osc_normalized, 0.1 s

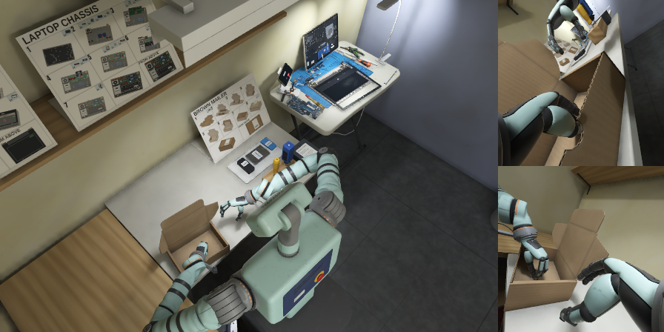R 399 -62 111, -7 52 -85, 75 59 30, 54, tips 13 6 105, 18 73 106, 4 73 106. L 378 105 15, 11 -11 -99, -69 71 -15, 0, tips 13 -39 104, 18 -48 106, 3 -44 106. Base. Camera -244 435 1597, 43 -40 -81, -68 -74 1

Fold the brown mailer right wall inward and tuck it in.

[0.072, -0.027, -0.011, 0.110, 0.048, -0.132, -0.35, 0.000, 0.000, 0.000, 0.000, 0.000, 0.000, 0.000, 0.000, 0.000, 0.000, 0.000, 0.000, 0.000, 0.000, 0.000, 0.99, 0.006, -0.049, -0.023, 0.000, 0.007, -0.012, 0.004, 0.015, -0.012, 0.000, 0.000, 0.000]
